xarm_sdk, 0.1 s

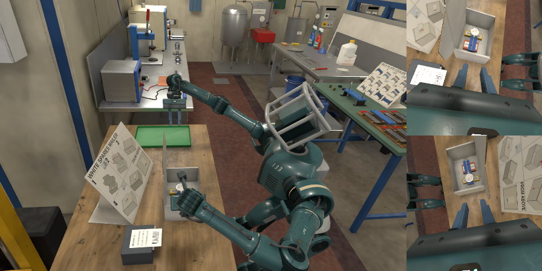R 532 -256 1098, 0 50 -87, 100 0 0, 28. L 495 185 1030, 0 -67 -75, -100 0 0, 28. Base. Camera 534 803 1721, -11 -83 -55, -99 11 5
right.set_servo_cartesian([531.7, -255.7, 1097.8, -180.0, -29.7, 89.8])
right.set_gripper_position(217)
left.set_servo_cartesian([494.6, 185.4, 1030.2, 179.8, -41.7, -89.6])
left.set_gripper_position(220)
base.move(0.0, 0.0, 0.0)

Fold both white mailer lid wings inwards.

right.set_servo_cartesian([553.7, -256.6, 1071.8, -180.5, -29.6, 89.6])
left.set_servo_cartesian([534.3, 183.0, 1038.1, 180.4, -41.9, -90.0])
base.move(0.0, -0.1, 0.0)
